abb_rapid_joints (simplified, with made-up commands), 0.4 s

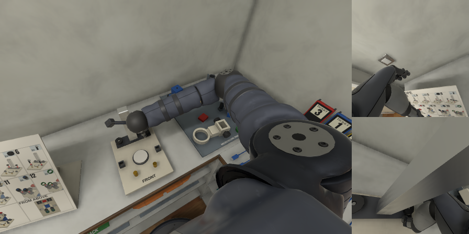R joints 65 42 -94 107 30 -89 112, 517 -209 47, 0 1 -100, 79 -62 -1, 36, tips 15 21 124, 24 72 125, 6 72 125, -10 40 66, -22 40 57. L joints 103 47 -70 104 75 -96 54, 550 200 443, 0 0 -100, -100 0 0, 96, tips 15 12 123, 21 -106 124, 4 -106 125, -13 -107 122, -28 -104 102. Torso joints 737. Base. Head -40 50. Camera 109 -49 644, 49 -41 -77, -64 -76 0
T_ROB_R: MoveAbsJ [64.5,42.0,-94.2,107.4,30.1,-88.7,112.3], v10, fine, tool0;
T_ROB_R: g_MoveTo 36.3;
T_ROB_R: Set_thumb [14.6,21.0,124.0];
T_ROB_R: Set_index [23.7,72.4,124.9];
T_ROB_R: Set_middle [6.5,72.2,125.1];
T_ROB_R: Set_ring [-9.9,40.2,65.6];
T_ROB_R: Set_little [-21.8,39.7,57.5];
T_ROB_L: MoveAbsJ [103.2,46.8,-70.3,103.9,74.8,-95.6,53.7], v10, fine, tool0;
T_ROB_L: g_MoveTo 96.0;
T_ROB_L: Set_thumb [15.1,12.0,123.1];
T_ROB_L: Set_index [21.1,-105.7,124.2];
T_ROB_L: Set_middle [4.0,-106.2,125.3];
T_ROB_L: Set_ring [-12.5,-106.9,121.6];
T_ROB_L: Set_little [-28.1,-104.4,102.2];
Set_torso [737.3];
Set_base [0.0,0.0,0.0];
Set_head [-40.1,50.4];

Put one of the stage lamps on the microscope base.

T_ROB_R: MoveAbsJ [64.8,42.1,-94.0,107.7,30.4,-89.0,112.2], v10, fine, tool0;
T_ROB_R: g_MoveTo 42.1;
T_ROB_R: Set_thumb [14.6,18.1,124.0];
T_ROB_R: Set_index [23.7,75.3,124.9];
T_ROB_R: Set_middle [6.5,76.1,125.1];
T_ROB_R: Set_ring [-10.0,39.9,65.1];
T_ROB_R: Set_little [-21.8,39.6,59.1];
Set_head [-40.1,50.2];
